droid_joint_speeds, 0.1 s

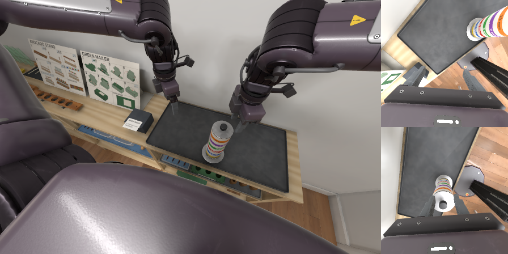R joints 130 20 -111 112 -69 32 66, 408 -37 309, 0 0 -100, -91 -42 0, 46. L joints 138 47 -128 118 -75 27 109, 427 224 293, 0 0 -100, -71 -71 0, 95. Torso joints 775. Base. Camera 121 27 672, 50 19 -85, 35 -94 0

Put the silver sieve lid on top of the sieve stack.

[0.20, 0.50, -0.32, 0.13, -0.09, 0.01, -0.51, 0.59, -0.01, 0.01, -0.01, -0.01, 0.00, -0.01, -0.02, 0.14, 0.003, 0.000, 0.000, 0.00]
